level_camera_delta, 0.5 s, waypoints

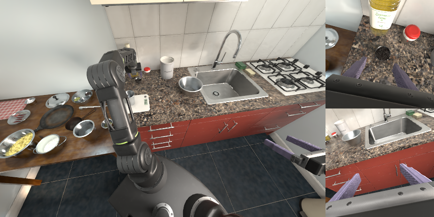R 517 468 182, -17 55 82, 98 6 16, 110. L -219 533 748, -9 88 46, 98 0 20, 74. Camera 632, 0 79 61, 100 0 0

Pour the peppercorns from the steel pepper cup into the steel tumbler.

R500500500500500500500 L501521539502505500500
